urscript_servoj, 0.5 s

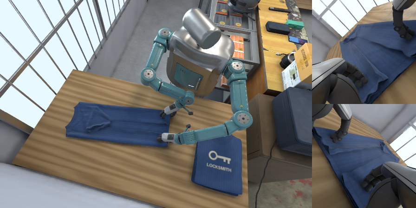R joints 89 -7 -103 96 55 -115 146, 427 25 16, 5 -4 -100, 72 -69 6, 50, tips 15 15 124, 21 79 125, 4 79 125. L joints 91 36 -96 82 103 -39 -30, 582 104 17, 2 -6 -100, -40 91 -6, 49, tips 15 -15 124, 21 -79 125, 4 -79 125. Torso joints 228. Base. Camera 894 187 1045, -43 -24 -87, -55 83 4
servoj([1.5597, -0.1207, -1.7923, 1.6822, 0.9612, -2.0099, 2.5493]) # right
rq_move(123) # right
set_thumb([0.015, 0.015, 0.124]) # right
set_index([0.021, 0.079, 0.125]) # right
set_middle([0.004, 0.079, 0.125]) # right
servoj([1.5839, 0.6342, -1.6841, 1.4361, 1.7987, -0.6787, -0.5289]) # left
rq_move(124) # left
set_thumb([0.015, -0.015, 0.124]) # left
set_index([0.021, -0.079, 0.125]) # left
set_middle([0.004, -0.079, 0.125]) # left
set_torso([0.228])
set_base([0.000, 0.000, 0.0000])

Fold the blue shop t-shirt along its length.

servoj([1.5472, -0.1157, -1.7940, 1.6737, 0.9434, -2.0085, 2.5375]) # right
rq_move(140) # right
set_thumb([0.015, 0.019, 0.124]) # right
set_index([0.021, 0.076, 0.125]) # right
set_middle([0.004, 0.076, 0.125]) # right
servoj([1.5725, 0.6238, -1.6810, 1.4208, 1.7997, -0.6698, -0.5403]) # left
rq_move(139) # left
set_thumb([0.015, -0.019, 0.124]) # left
set_index([0.021, -0.075, 0.125]) # left
set_middle([0.004, -0.076, 0.125]) # left
